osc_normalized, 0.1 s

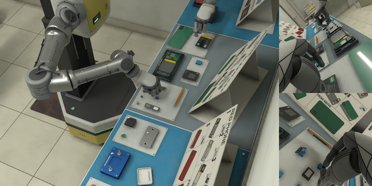R 571 -318 32, 9 1 -100, 99 6 9, 0, tips 18 39 122, 19 62 124, 7 48 70, -11 46 62. L 642 96 62, 0 -21 -98, 0 98 -21, 28, tips 15 -20 122, 17 -82 124, 7 -47 81, -11 -43 72. Camera 1024 -1226 1292, -31 55 -78, 91 42 -7

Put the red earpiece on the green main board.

[0.005, 0.086, 0.013, 0.001, -0.013, -0.013, 1.00, 0.000, 0.000, 0.000, 0.000, 0.000, 0.000, 0.000, 0.000, 0.000, 0.000, 0.000, 0.000, 0.000, 0.000, 0.000, 0.000, 0.000, 0.000, 0.46, 0.000, 0.000, 0.000, 0.000, 0.000, 0.000, 0.000, 0.000, 0.000, 0.000, 0.000, 0.000]
